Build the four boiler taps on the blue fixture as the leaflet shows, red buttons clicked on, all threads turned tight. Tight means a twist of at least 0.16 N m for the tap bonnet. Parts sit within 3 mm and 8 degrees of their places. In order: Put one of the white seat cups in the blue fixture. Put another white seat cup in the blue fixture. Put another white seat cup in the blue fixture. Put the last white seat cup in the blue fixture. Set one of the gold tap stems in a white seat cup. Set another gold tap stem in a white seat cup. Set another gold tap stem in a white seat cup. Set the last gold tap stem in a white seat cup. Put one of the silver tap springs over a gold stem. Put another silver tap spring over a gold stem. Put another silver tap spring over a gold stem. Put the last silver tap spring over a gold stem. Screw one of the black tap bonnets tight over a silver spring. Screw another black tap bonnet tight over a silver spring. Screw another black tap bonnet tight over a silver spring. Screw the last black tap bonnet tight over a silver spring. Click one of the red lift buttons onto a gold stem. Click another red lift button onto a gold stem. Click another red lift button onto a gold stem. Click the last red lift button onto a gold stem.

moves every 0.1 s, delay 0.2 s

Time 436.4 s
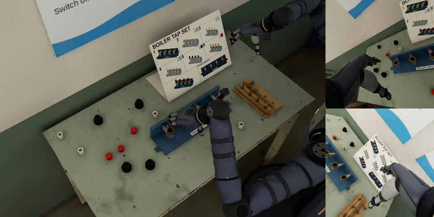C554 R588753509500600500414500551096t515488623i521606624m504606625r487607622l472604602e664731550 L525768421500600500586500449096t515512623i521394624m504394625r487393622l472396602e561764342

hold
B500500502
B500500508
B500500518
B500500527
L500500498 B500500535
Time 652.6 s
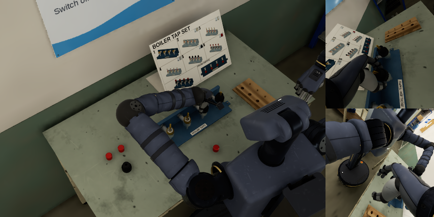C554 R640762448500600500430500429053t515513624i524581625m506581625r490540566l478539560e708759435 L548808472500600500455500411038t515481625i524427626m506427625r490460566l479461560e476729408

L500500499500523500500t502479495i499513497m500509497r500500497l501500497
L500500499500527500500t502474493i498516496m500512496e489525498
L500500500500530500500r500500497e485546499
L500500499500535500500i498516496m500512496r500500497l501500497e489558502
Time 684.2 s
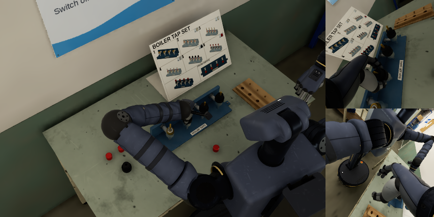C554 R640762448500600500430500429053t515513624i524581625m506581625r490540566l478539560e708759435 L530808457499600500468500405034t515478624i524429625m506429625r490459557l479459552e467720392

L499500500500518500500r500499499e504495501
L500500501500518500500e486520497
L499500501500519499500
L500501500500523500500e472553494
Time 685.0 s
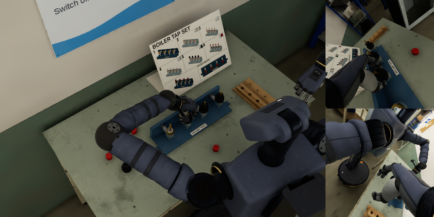C554 R640762448500600500430500429053t515513624i524581625m506581625r490540566l478539560e708759435 L530808458500600500414500449034t515479624i524429625m506429625r490457556l478458551e461733389

L500501500500554500500e517522533
L500501500500555500500
L500501500500555500500e530509540
L500500500500556501500
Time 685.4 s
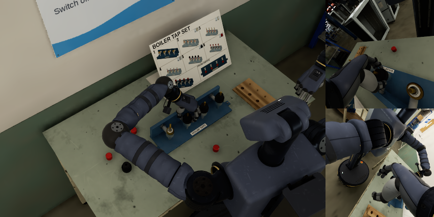C554 R640762448500600500430500429053t515513624i524581625m506581625r490540566l478539560e708759435 L530808458500600500402500518034t515479624i524429625m506429625r490457556l478458551e463746398

L500500500500556501500e536500536
L500501500500555501500
L500500500500555501500e534496527
L500500500500555501500
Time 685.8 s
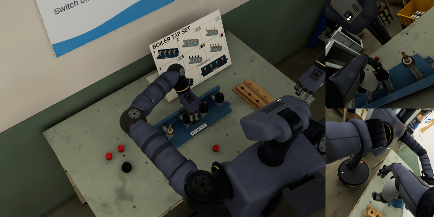C554 R640762448500600500430500429053t515513624i524581625m506581625r490540566l478539560e708759435 L530808457501600500454500589034t516479624i524429625m506429625r490457556l478458551e480749417

L500500500500550502500e525493516
L500500500500539502500e518489510
L500500500500525501500
L499500500501512501500e505492502
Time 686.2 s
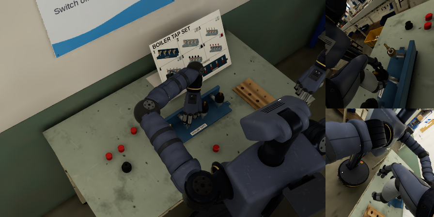C554 R640762448500600500430500429053t515513624i524581625m506581625r490540566l478539560e708759435 L530808457501600499522500597034t516479624i525429625m506429625r490457556l478458551e490746423

hold
hold
hold
hold
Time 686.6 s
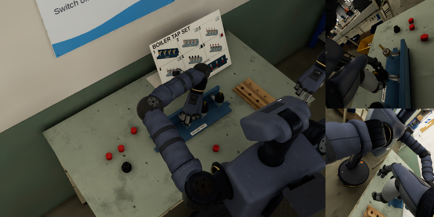C554 R640762448500600500430500429053t515513624i524581625m506581625r490540566l478539560e708759435 L530808457500600500532500595034t516479624i524429625m506429625r490457556l478458551e491745424

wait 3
L499500501500502500500t501487498i499506499m500506498
L499500501500503500500t501500500i500501500m500501500
L499500500500501500500t500502500i500499500m500499500
L499500500500497500500t500503500i500497500m500498500
L499501501500492500500t500503500i500496500m500496500
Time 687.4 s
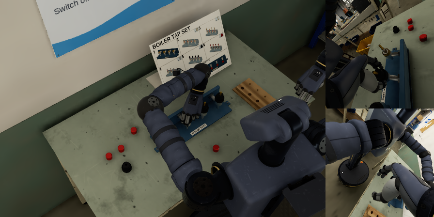C554 R640762448500600500430500429053t515513624i524581625m506581625r490540566l478539560e708759435 L530808458500600500534500594036t515479624i524428625m506428625r490457556l478458551e491744424

L500501501500486500500t500506500i500493500m500492500r500501502l500501501
L500500500500477500500t500505500m500492500r500503503l500502504
L500499499500468500500t500503500i499497500m500496500r500502506l500501503e488502493
L499500499500457500500i499499500r500501504l501501505
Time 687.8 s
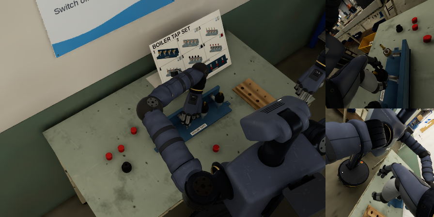C554 R640762448500600500430500429053t515513624i524581625m506581625r490540566l478539560e708759435 L529809458500600500524500597044t515484624i525424625m506424626r490458556l478459551e490745423

L499500500500449500500r500500503l501501504e474503482
L499501500501445499500r500500502l501501504
L500500500501444499500r500500502l500500502e465499470
L500500499500444499500r500500502l500500502
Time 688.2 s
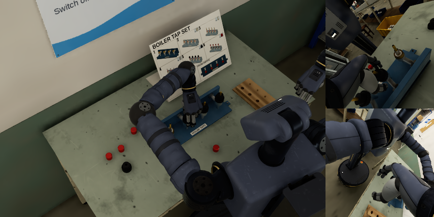C554 R640762448500600500430500429053t515513624i524581625m506581625r490540566l478539560e708759435 L529809458499600500465500594051t515487624i524421625m506420626r490460562l479461557e483747419

L500499499500444499500r500500502e466494462
L500499499501444499500r500500502
L499499499501445500500e474484460
L500500499501449500500
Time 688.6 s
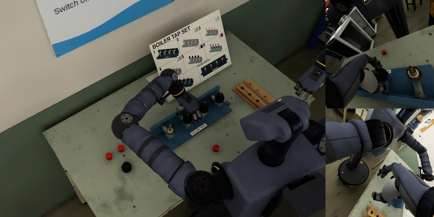C554 R640762448500600500430500429053t515513624i524581625m506581625r490540566l478539560e708759435 L529809458499600499407500537051t515487624i524421625m506420626r490460564l479461559e468746405

L501499500501453500500e491470474
L501499500501461499500
L500499499501472499500
L500500499501479500500
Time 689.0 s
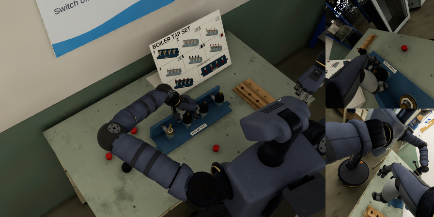C554 R639762448500600500430500429053t515513624i524581625m506581625r490540566l478539560e708759435 L529809458499600499407499463051t515487624i524421625m506420626r490460566l479461560e461737392

L501500500500482500500e515465502
L501500500500482500500
L500499500500482500500
L500499500500483500500e531459508
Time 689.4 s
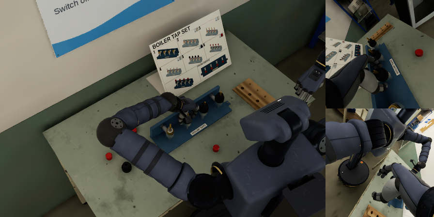C554 R639762448500600500430500429053t515513624i524581625m506581625r490540566l478539560e708759435 L529809458500600500426500433051t515487624i524421625m506420626r490460566l479461560e464724389

L500500499500484500500e522474506
L500500499499485500500
L500500500500485500500
L499500500500485500500e479526496
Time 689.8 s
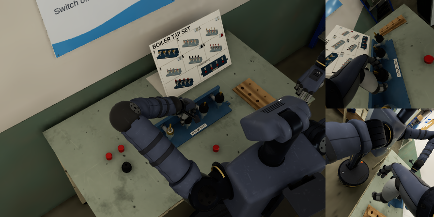C554 R640762448500600500430500429053t515513624i524581625m506581625r490540566l478539560e708759435 L530809457500600500444500417051t515487624i524421625m506420626r490460566l479461560e475709392

L499500501500484500500
L499500500500485500500
L500500500501485500500
L501500500500473500500
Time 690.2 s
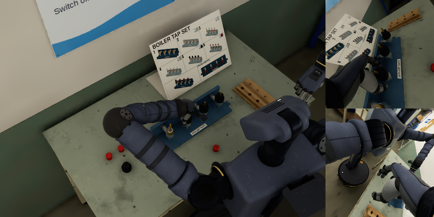C554 R639762448500600500430500429053t515513624i524581625m506581625r490540566l478539560e708759435 L529809457500600499464499407051t515487624i524421625m506420626r490460566l479461560e468717391

L500500500500457500500e513507524
L500500500500447500500
L501500501500444501500e535498541
L501500500500444501500
